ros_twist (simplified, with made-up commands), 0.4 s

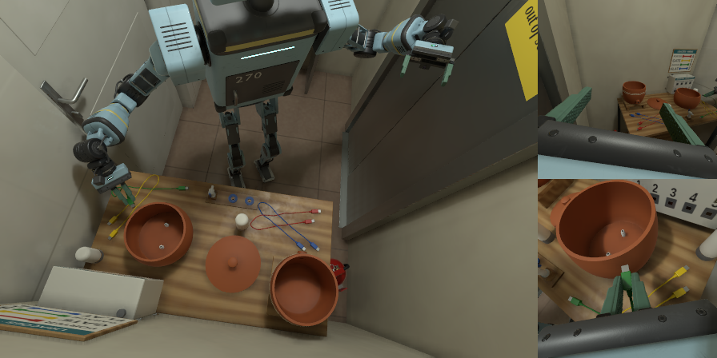R 306 -572 142, 65 17 -74, 25 -97 0, 15. L 342 435 483, 72 -69 -7, -69 -70 -19, 110. Base. Camera 725 -266 1103, -32 19 -93, 34 94 7

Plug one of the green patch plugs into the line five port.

right_twist: {linear: {x: 0.126, y: -0.172, z: -0.023}, angular: {x: 0.00, y: 0.00, z: -1.01}}
right_gripper: {position: 0.000}
left_twist: {linear: {x: 0.000, y: 0.000, z: 0.000}, angular: {x: 0.00, y: 0.00, z: 0.00}}
left_gripper: {position: 0.110}
cmd_vel: {linear: {x: 0.000, y: 0.000}, angular: {z: 0.000}}
